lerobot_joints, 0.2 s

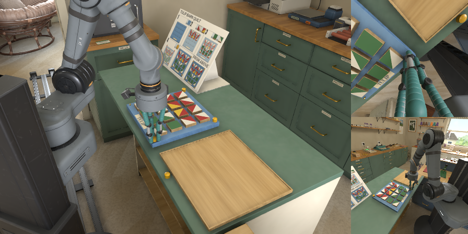R joints -6 84 14 137 -8 33 -42, 269 -224 38, 0 0 -100, -70 -71 0, 17. Torso joints 732. Base. Camera -411 -568 671, 76 29 -58, 36 -93 0
{"j1.pos": -5.8, "j2.pos": 83.5, "j3.pos": 13.7, "j4.pos": 137.4, "j5.pos": -8.1, "j6.pos": 33.4, "j7.pos": -42.1, "grip.pos": 13, "t1.pos": 732.4, "forward.pos": 0.0, "left.pos": 0.0, "turn_left.pos": 0.0}

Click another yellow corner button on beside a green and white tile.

{"j1.pos": -10.0, "j2.pos": 87.7, "j3.pos": 16.9, "j4.pos": 134.7, "j5.pos": -8.3, "j6.pos": 32.9, "j7.pos": -41.8, "grip.pos": 7, "t1.pos": 732.4, "forward.pos": 0.1, "left.pos": 0.1, "turn_left.pos": 0.0}
